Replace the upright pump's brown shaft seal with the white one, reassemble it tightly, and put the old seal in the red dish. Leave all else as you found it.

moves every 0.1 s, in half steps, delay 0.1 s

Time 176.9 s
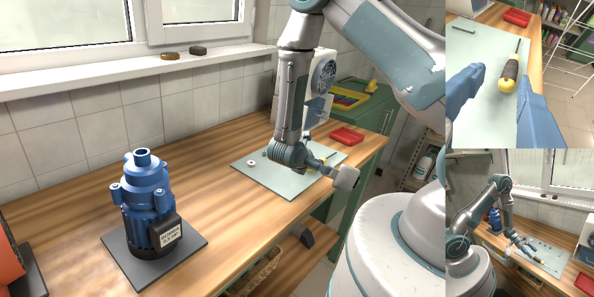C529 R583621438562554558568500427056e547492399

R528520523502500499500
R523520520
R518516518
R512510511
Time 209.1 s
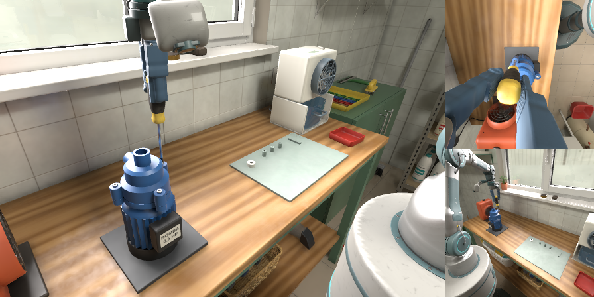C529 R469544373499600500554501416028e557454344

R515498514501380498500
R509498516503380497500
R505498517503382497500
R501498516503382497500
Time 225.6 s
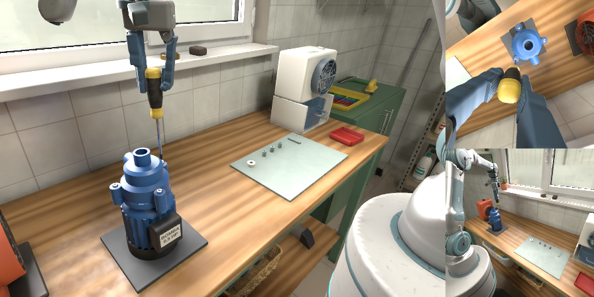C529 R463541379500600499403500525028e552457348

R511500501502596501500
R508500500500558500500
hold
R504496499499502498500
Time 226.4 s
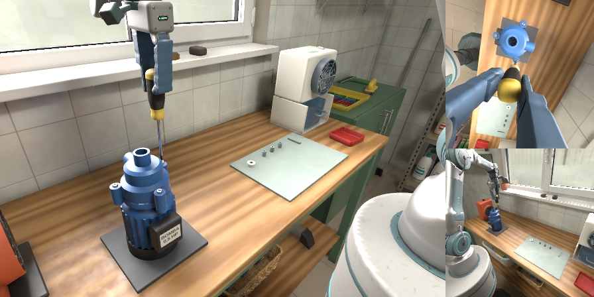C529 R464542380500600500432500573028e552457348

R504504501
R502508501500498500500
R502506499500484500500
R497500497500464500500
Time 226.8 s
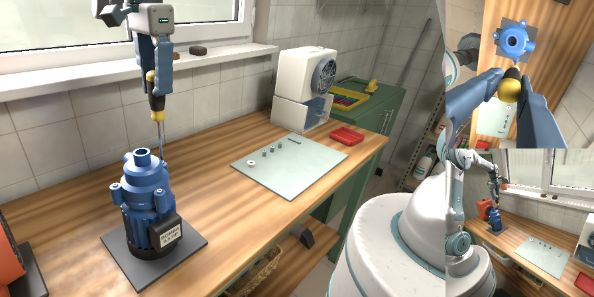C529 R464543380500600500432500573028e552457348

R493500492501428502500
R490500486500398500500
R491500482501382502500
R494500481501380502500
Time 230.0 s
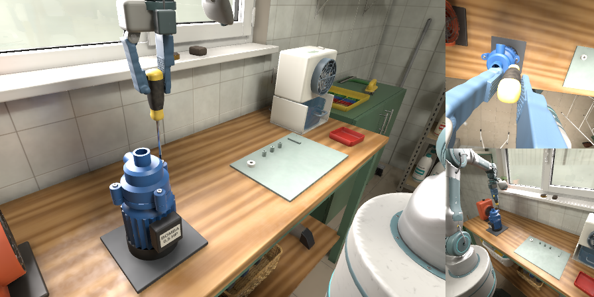C529 R470541377500600500587500549028e558453345

R495496483498622501500
R491496484498622501500
R488496487498622501500
R487498491496624501500
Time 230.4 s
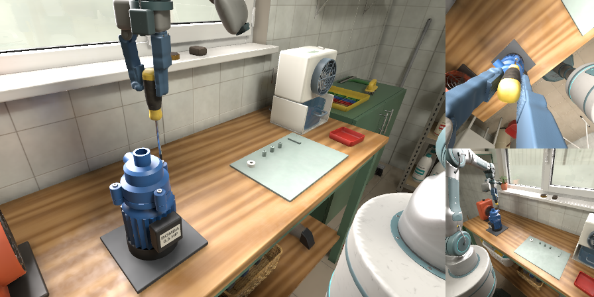C529 R469541374500600501593500464028e557454344

R486498496499624502500
R485496498499622502500
R485496500499622502500
R487496506499624502500
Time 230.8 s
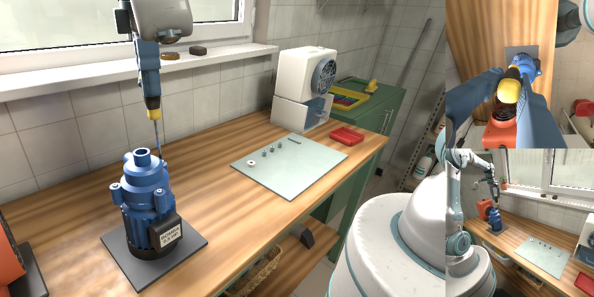C529 R465541373501600500520500402028e553456345

R490498509501624502500
R491496513501622502500
R496496514501622502500
R499498517501624502500
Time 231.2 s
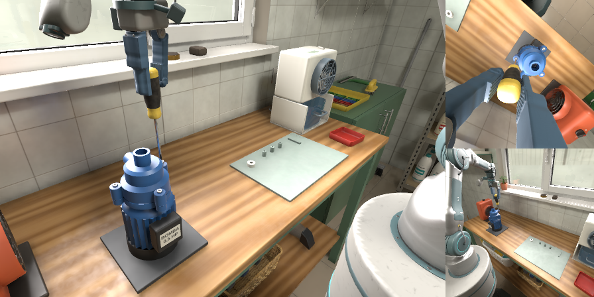C529 R462541375501600500445500417028e551457346

R503496518501624502500
R507496517501622502500
R512496513501622502500
R514496511502622501500
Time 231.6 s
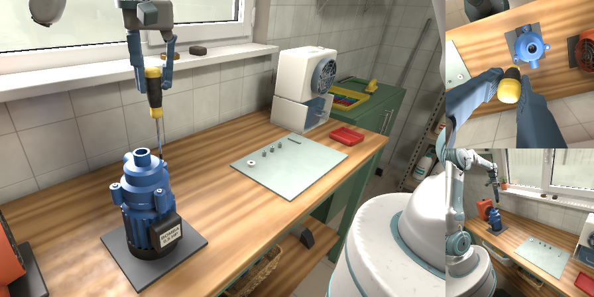C529 R462541379500600499400500491028e551457348

R514498506502612501500
R511500503500596500500
R508500500500558500500
hold
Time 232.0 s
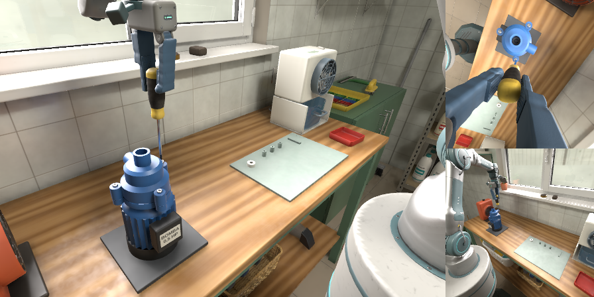C529 R464541380499600500425500566028e552457348

R503496497502502499500
R504496499500502500500
hold
hold
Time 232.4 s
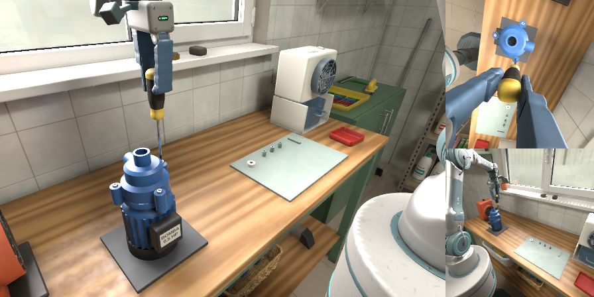C529 R464541380500600500432500573028e552457348

R506502498
R506508498500498500500
R501506498500484500500
R497500497500464500500
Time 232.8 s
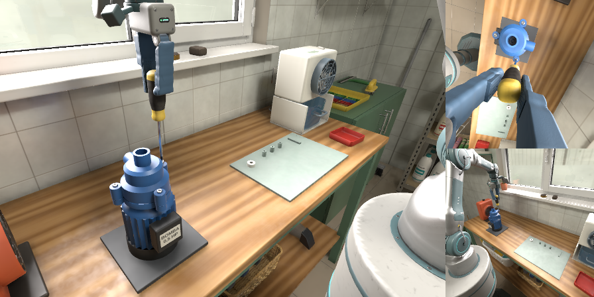C529 R465543380500600500431500572028e552457348

R491500490500428500500
R488500487500398500500
R491500482500382500500
R495500483499380502500
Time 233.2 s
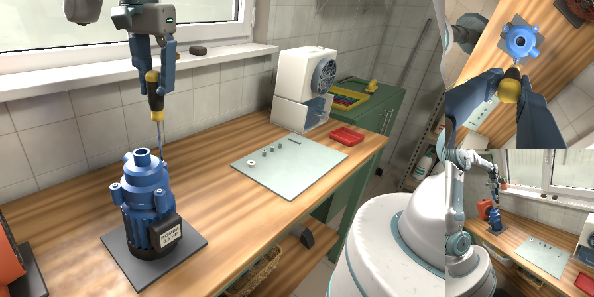C529 R463543379501600500406501534028e550458348

R501500481499380502500
R503500480498380501500
R507500481498380501500
R511500482498380501500
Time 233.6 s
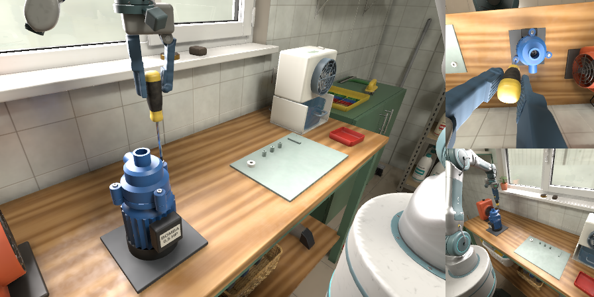C529 R462543376501600501413501451028e551457346

R516500485498380501500
R517500487499380498500
R518500491499380498500
R519500494499380498500
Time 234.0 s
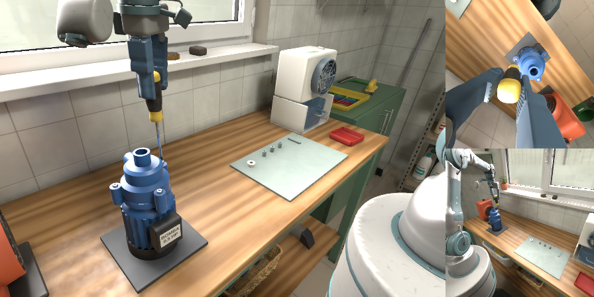C529 R464543373499600501481501402028e554455345

R521500500499380498500
R522500504499380498500
R519500507501380498500
R517500509501380498500
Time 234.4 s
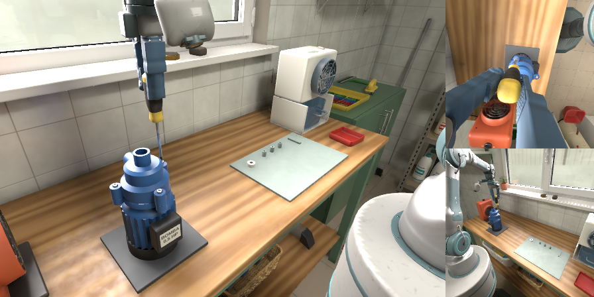C529 R468543373499600500563500422028e557454344

R514500513503380497500
R511498516501382498500
R507498517501382498500
R503498518502382499500
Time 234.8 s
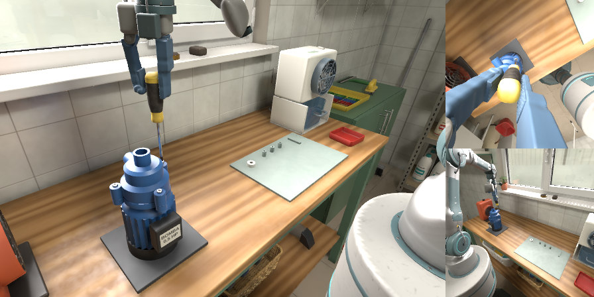C529 R470543376500600499600500498028e558454345

R500500515502380501500
R498498509504388501500
R499498502504428501500
hold
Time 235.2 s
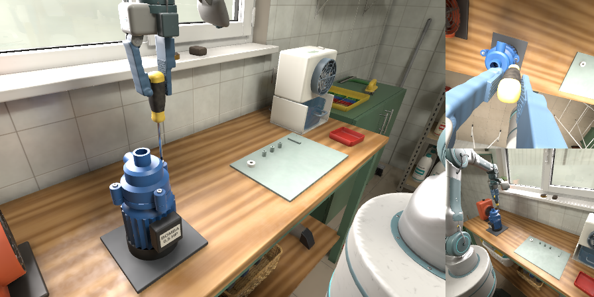C529 R470543379500600499568500574028e556454346

hold
hold
R504492499500510500500
R503486497500524500500
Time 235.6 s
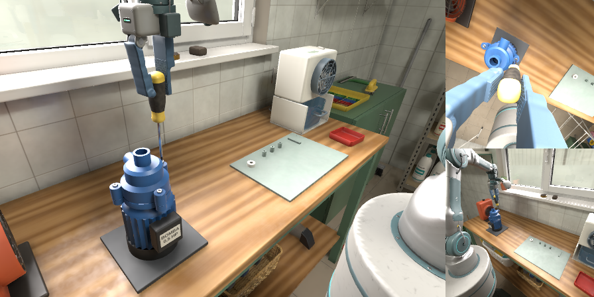C529 R470542379500600500559500581028e556454346

R507486488501562502500
R509490481501600502500
R508494477499620502500
R501498481498622501500
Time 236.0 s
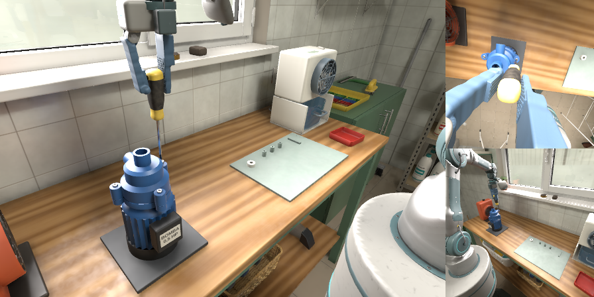C529 R470541376500600501592500540028e558453345

R495498483498622501500
R489498484498622501500
R488496487498622501500
R487496491498624501500
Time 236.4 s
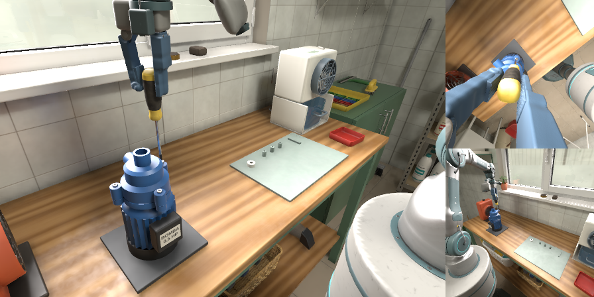C529 R469541374500600501593500464028e557454344

R486496496499624502500
R485496498499624502500
R486496502499622502500
R485498506499622502500
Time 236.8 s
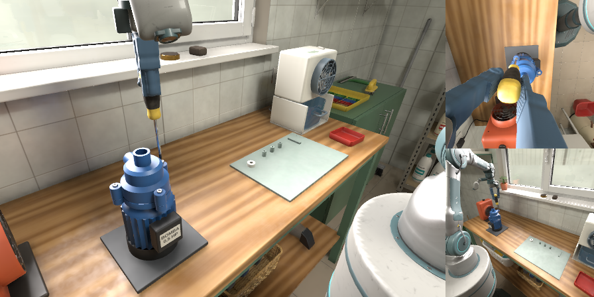C529 R465541373501600500519500402028e553456345

R489498512501622502500
R491496513501624502500
R496496516501624502500
R501496516501624502500
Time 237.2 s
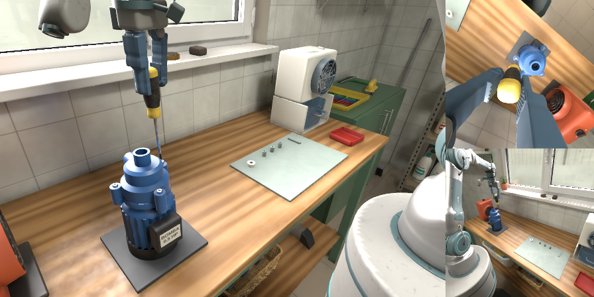C529 R462541375501600499435500424028e551457347

R505496517501622502500
R509496516501622502500
R512496513502622501500
R514498513502622501500
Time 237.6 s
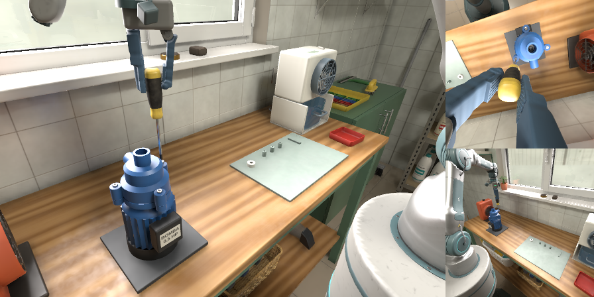C529 R462541379500600499400500503028e551457348

R514498506502612501500
R513498502500596500500
R508498500500558500500
hold
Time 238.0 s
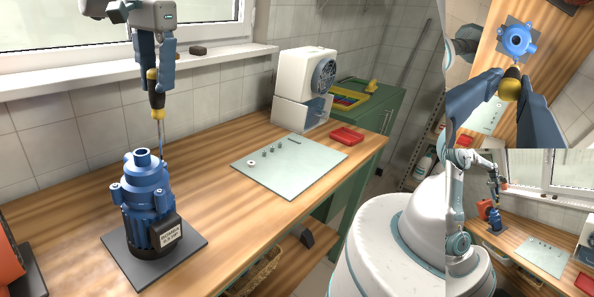C529 R464541381500600500425500566028e552457348

R503498497502502499500
hold
R503496497500502500500
R504496499
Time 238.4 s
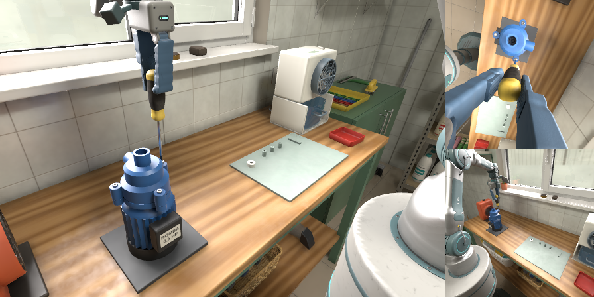C529 R465541380500600501431500573028e552457348

hold
hold
R504492499
R504490499
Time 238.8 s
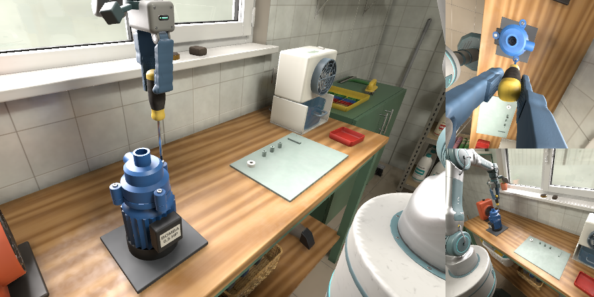C529 R465541380500600500432500573028e552457348

hold
R504496501
hold
hold
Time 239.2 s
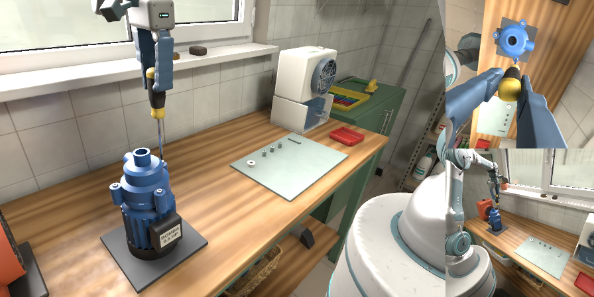C529 R465540381500600500432500573028e553456348

hold
R503504497
R503510497
hold
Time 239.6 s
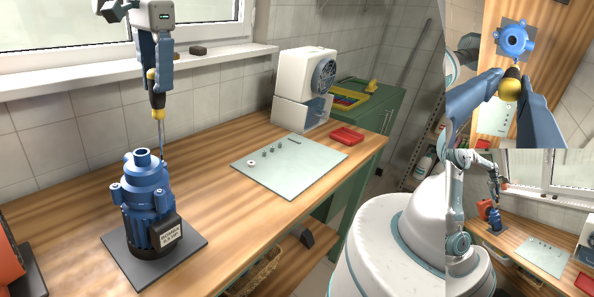C529 R465542381500600500432500573028e552457348

hold
R502500499
hold
R502500499500498500500
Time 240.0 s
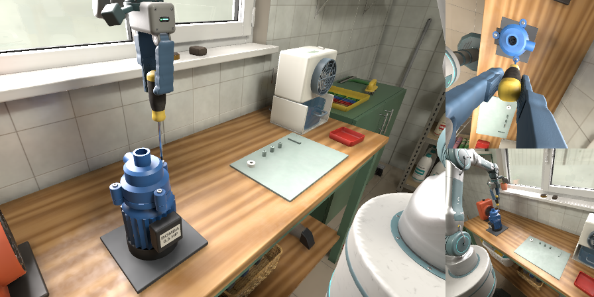C529 R465542381500600500432500573028e552457348

R501500498500484500500
R497500497500464500500
R491498492500428500500
R488498489500398500500
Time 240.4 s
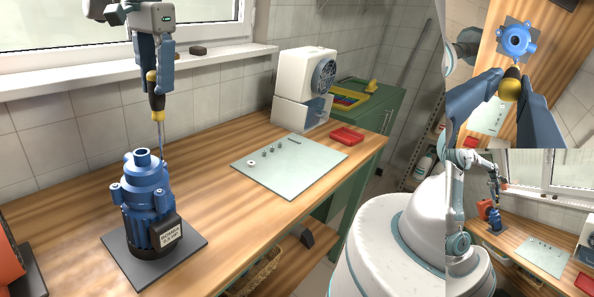C529 R464542380501600500420501560028e552457348

R489498484501382502500
R494498481501380502500
R498498480501382502500
R503498480501382502500
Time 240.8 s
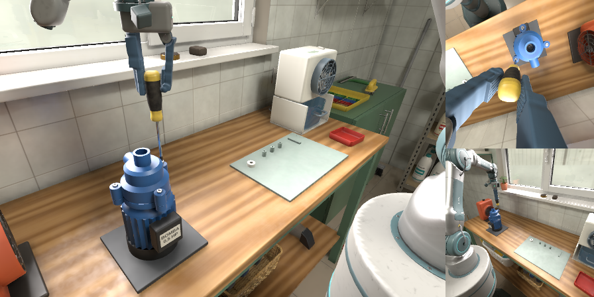C529 R462542377501600501405501470028e550458347

R507498481498382501500
R509498483498380501500
R514498485498380501500
R517498487498382501500
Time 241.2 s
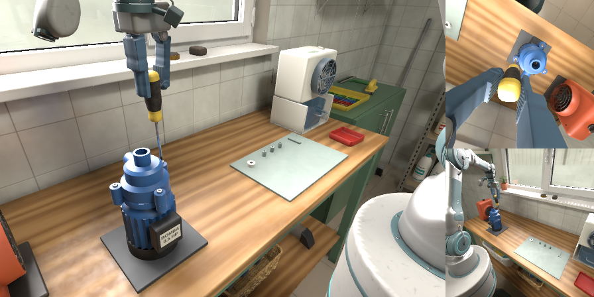C529 R463542374500600501452501412028e551457345

R520498490500382500500
R521498494499382498500
R520498498499380498500
R521498502501380498500
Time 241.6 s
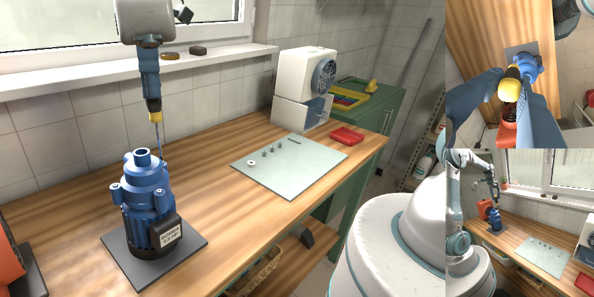C529 R466542372499600500535500406028e555455344

R521498506501382498500
R517498509501382498500
R514498513501382498500
R513498515502380499500
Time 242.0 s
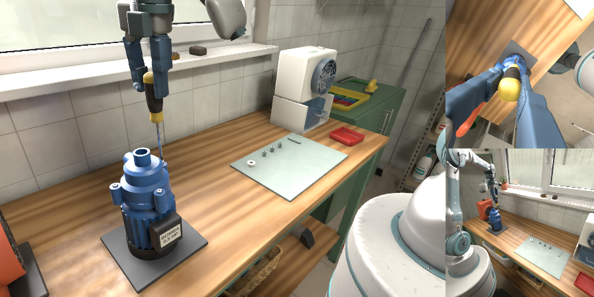C529 R469542374500600499594500466028e557454344

R509498516502380499500
R505498517502382499500
R500498515504382499500
R497498511502388499500
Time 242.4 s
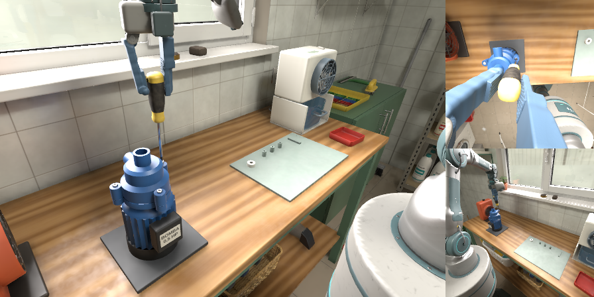C529 R470542378500600499581500558028e557454346

R497498505502428501500
hold
hold
R503498497501500502500
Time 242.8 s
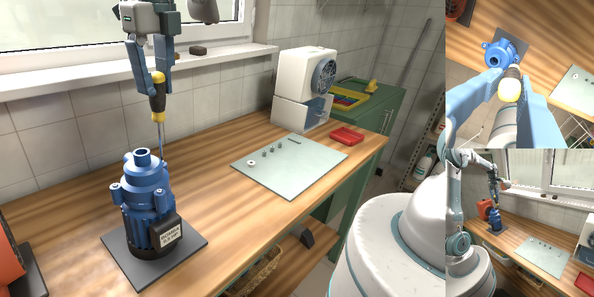C529 R470542379500600500559500581028e556454346

hold
hold
R501492498500510500500
R503486495500524500500
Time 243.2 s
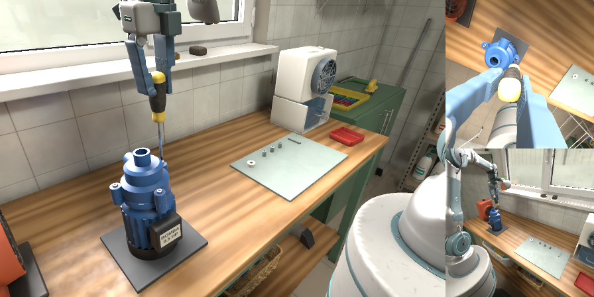C529 R470542379500600500561500580028e557454346

R507486488501562502500
R511490480499600502500
R506496477499620502500
R498498480498622501500
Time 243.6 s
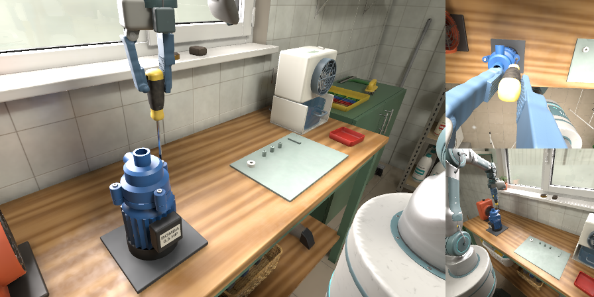C529 R471540376499600500592500540028e558453345

R492498481498622499500
R489496484498622501500
R488496489498624501500
R487496491499624502500
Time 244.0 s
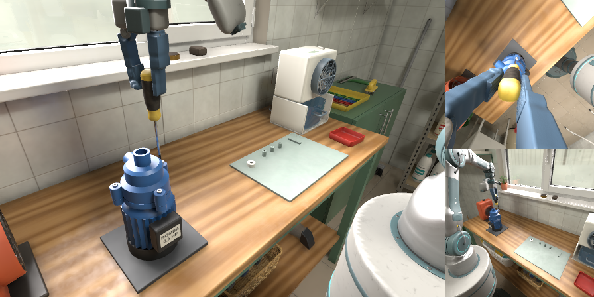C529 R468540373500600500583500444028e556454344

R484498496499624502500
R484498501499622502500
R485496505499622502500
R486496508499624502500
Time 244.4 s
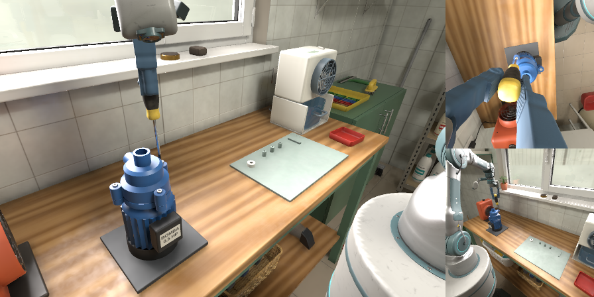C529 R464540373500600500519500402028e554455344

R489496512501624502500
R492496515501622502500
R499496517501622502500
R501496518501624502500
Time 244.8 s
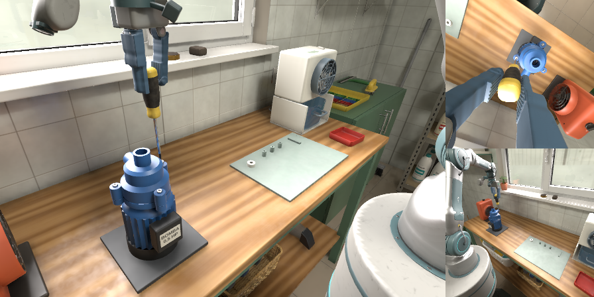C529 R461540376501600500435500424028e551457346

R505496517501624502500
R509498516501622502500
R513498515501622502500
R516496512502620501500
